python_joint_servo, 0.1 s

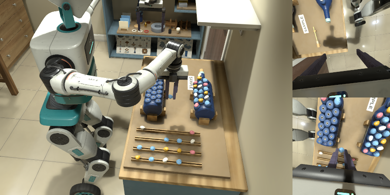R joints 100 28 -94 85 -82 91 -31, 512 -129 180, 0 -1 -100, 100 -4 0, 22. L joints 129 66 -116 99 106 -98 114, 431 383 253, 0 0 -100, -99 12 0, 128. Torso joints 341. Base. Camera 385 -976 988, 1 72 -69, 100 -1 0
right.servo_j([1.740, 0.484, -1.649, 1.478, -1.427, 1.589, -0.538])
right.gripper.move(0.022)
left.servo_j([2.251, 1.153, -2.029, 1.732, 1.855, -1.702, 1.985])
left.gripper.move(0.128)
torso.move(0.341)
base.move(0.000, 0.000, 0.000)

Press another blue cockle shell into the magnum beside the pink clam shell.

right.servo_j([1.739, 0.364, -1.630, 1.506, -1.416, 1.577, -0.355])
right.gripper.move(0.000)
left.servo_j([2.252, 1.154, -2.028, 1.733, 1.855, -1.702, 1.985])
